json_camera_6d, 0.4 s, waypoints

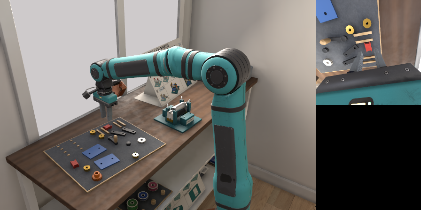R -232 53 1300, -1 88 47, -75 -32 57, 32. Camera 740, 2 -88 -47
{"arm": {"position": [-0.232, 0.053, 1.300], "rotation": [-0.657, 0.348, -0.669, -0.754, -0.319, 0.574], "gripper": 0.032}}

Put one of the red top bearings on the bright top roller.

{"arm": {"position": [-0.233, 0.090, 1.320], "rotation": [-0.657, 0.347, -0.669, -0.754, -0.320, 0.574], "gripper": 0.032}}
